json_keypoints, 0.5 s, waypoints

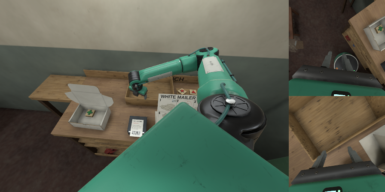R 508 -362 139, 10 -24 -97, -93 -36 0, 72. L 503 334 301, 21 0 -98, -2 -100 0, 34. Base. Head -41 50. Camera 113 -50 745, 48 -42 -77, -66 -75 0
{"right": {"points": [497.0, -333.4, 254.5, 551.5, -345.4, 138.7, 465.4, -378.8, 138.4]}, "left": {"points": [478.1, 334.4, 418.6, 502.2, 306.7, 301.2, 503.3, 361.0, 301.2]}, "base": [0.0, 0.0, 0.000], "head": [-0.721, 0.879]}

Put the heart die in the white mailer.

{"right": {"points": [472.1, -482.5, 259.9, 521.1, -509.5, 144.1, 429.1, -517.1, 143.8]}, "left": {"points": [477.8, 334.1, 418.9, 501.9, 306.4, 301.5, 503.0, 360.6, 301.5]}, "base": [0.0, -0.1, 0.000], "head": [-0.719, 0.879]}
